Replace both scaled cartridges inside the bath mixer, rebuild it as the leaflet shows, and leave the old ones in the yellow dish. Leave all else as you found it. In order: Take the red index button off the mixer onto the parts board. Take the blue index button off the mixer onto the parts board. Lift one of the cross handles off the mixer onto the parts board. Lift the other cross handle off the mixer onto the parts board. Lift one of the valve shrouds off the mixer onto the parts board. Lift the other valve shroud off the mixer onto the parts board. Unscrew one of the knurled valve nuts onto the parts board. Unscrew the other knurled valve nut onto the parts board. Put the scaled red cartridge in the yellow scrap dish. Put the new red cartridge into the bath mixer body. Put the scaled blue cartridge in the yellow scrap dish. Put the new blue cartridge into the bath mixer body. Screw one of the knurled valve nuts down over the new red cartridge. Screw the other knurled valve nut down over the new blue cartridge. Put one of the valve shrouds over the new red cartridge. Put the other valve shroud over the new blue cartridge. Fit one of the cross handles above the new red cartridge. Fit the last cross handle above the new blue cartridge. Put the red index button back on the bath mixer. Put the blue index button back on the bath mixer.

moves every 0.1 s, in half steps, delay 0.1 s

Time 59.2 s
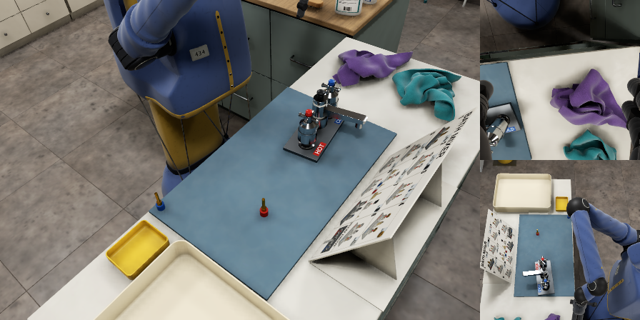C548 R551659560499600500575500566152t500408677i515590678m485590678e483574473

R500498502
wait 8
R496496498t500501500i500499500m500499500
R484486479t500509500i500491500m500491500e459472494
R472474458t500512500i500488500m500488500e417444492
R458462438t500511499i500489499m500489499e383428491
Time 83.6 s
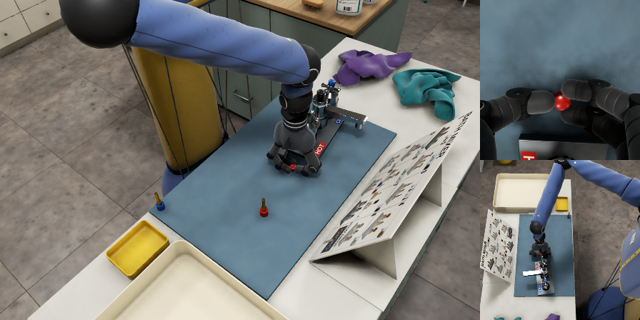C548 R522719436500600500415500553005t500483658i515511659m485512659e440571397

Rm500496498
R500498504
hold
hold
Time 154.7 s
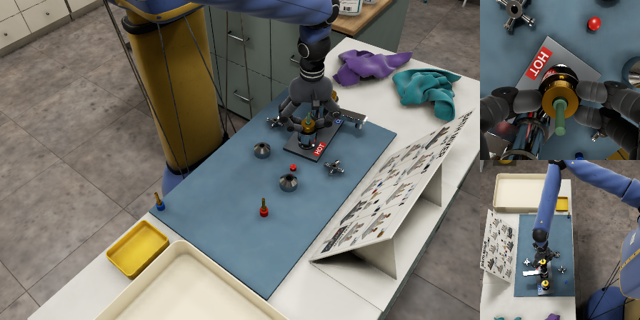C548 R533699458500600500402500519035t500469659i515527660m485527660e456559404

R500498502498596500500
R500498504498596500500
R500498504500596500500e487530493
R500498502500596500500
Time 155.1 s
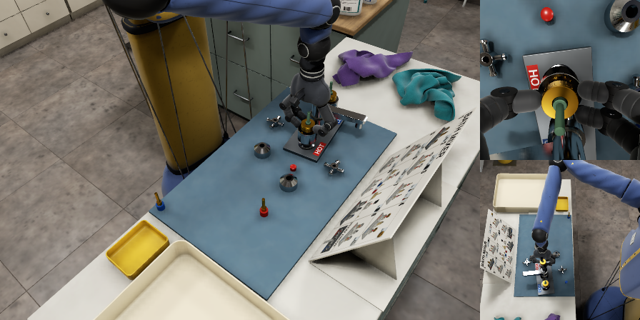C548 R533699458500600500432500574036t500469659i515527660m485528660e454564403

R500498502500574500500t500503500i500496501m500496501
R498500502500534500500
R500498502i500501500m500501500
Rt500504499i500501499m500501499
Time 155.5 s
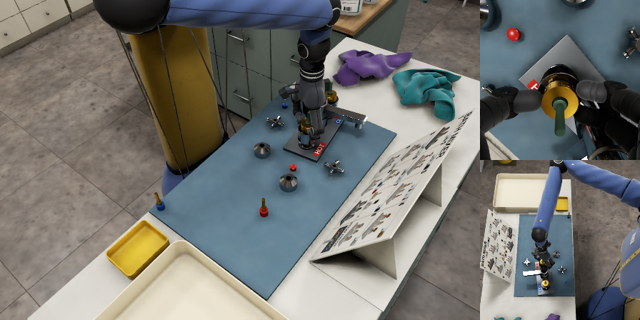C548 R533699457500600501478499597032t500470659i515525660m485525660e452568401

R500496504498476500500t500506497i500499498m500499498
R500496504498438500500t500507497i500497498m500497498e504480502
R501496506500410500500i500497499m500497499
R501496506500402500500e506472503
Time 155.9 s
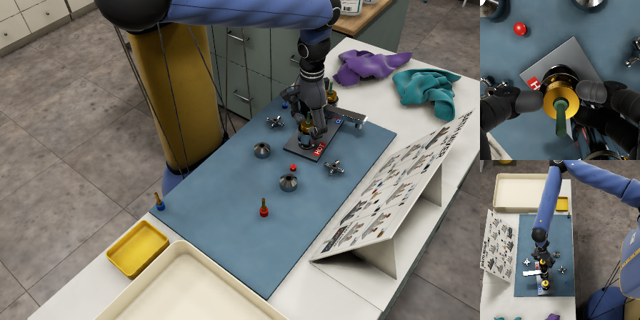C548 R533699457500600500458500591030t500473658i515525659m485526659e453566402

R501496506500402500500m500497500
R499498506500402500500t500506498i500497499
R499496506500402500500e511472507
R498496504500402500500
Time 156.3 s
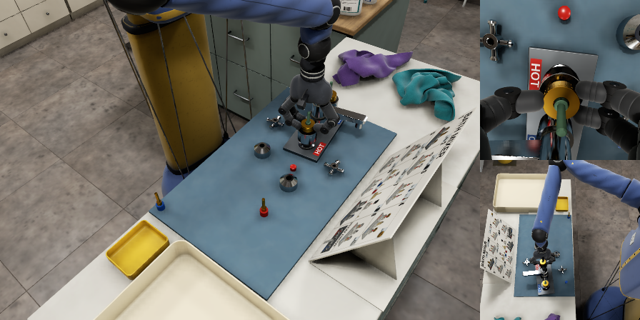C548 R533699457500600500408500539030t500473658i515525659m485525659e455560403

R498498504500404500500t500505498
R498498504500436500500t500502499i500499500m500499500
Rt500499500i500501500m500501500
R498498504500528498500t500498500i500502500m500502500e496506498
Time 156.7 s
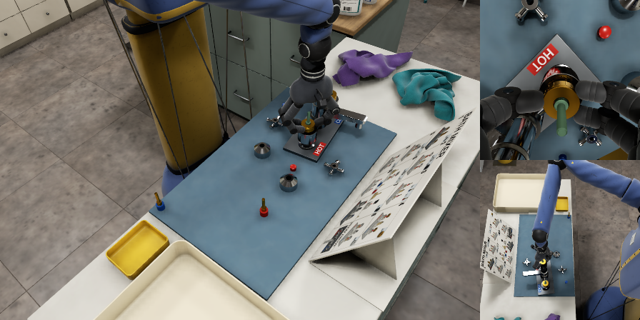C548 R533699458500600500402500478030t500473659i515525659m485525660e458555405

R498498504500574498500t500498500i500502500
R498498502500594500500
R500498502500596500500m500501500
R500498502498596500500e487528491
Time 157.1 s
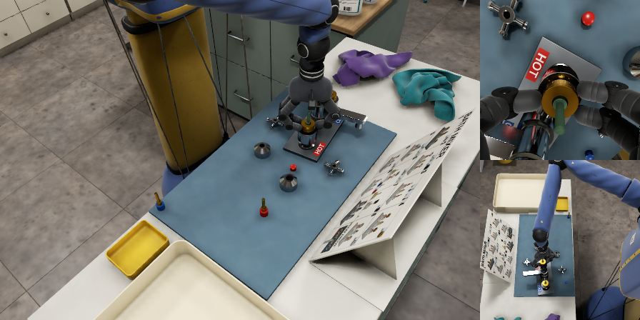C548 R533699458500600500402500521035t500470659i515527659m485527660e456558404

R500498504500596500500
R500496504500596500500
R500498504500596500500e489530495
R500498502498586500500t500502500i500496501m500495501
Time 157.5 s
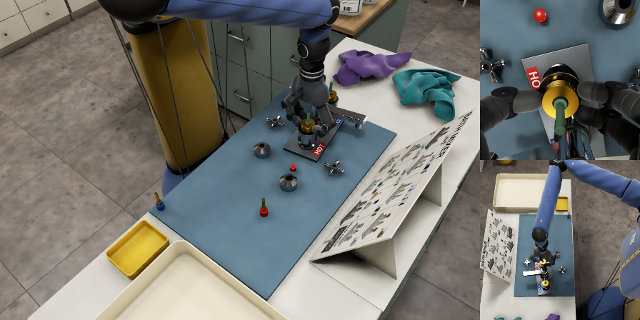C548 R533699458500600500449500586035t500470659i515527659m485528660e453566402

R500498502500550500500t500503499i500499500m500499500
Rt500505498i500499499m500498499
Rt500506497i500498498m500498498
Rt500505498
